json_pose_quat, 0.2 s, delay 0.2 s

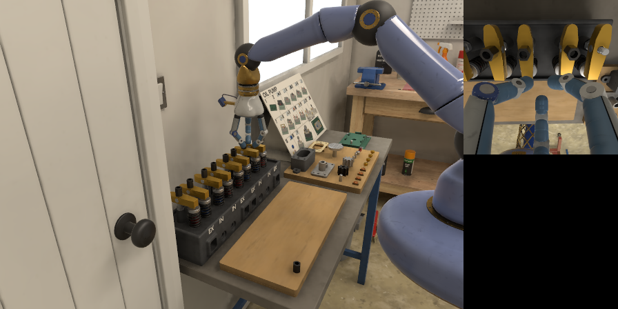R 631 -48 196, 1 -1 -100, -49 -87 0, 22, tips 0 -19 146, 17 9 146, -15 11 146. Base. Camera 142 823 594, 49 -77 -40, -85 -52 -3
{"arm": {"position": [0.631, -0.048, 0.196], "rotation": [0.003, 0.968, -0.252, 0.007], "gripper": 0.022, "thumb": [0.000, -0.019, 0.146], "index": [0.017, 0.009, 0.146], "middle": [-0.015, 0.011, 0.146]}, "base": [0.000, 0.000, 0.000]}

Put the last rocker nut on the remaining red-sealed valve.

{"arm": {"position": [0.567, 0.015, 0.176], "rotation": [0.004, 0.999, 0.040, 0.003], "gripper": 0.026, "thumb": [0.000, -0.021, 0.146], "index": [0.018, 0.010, 0.146], "middle": [-0.018, 0.011, 0.146]}}
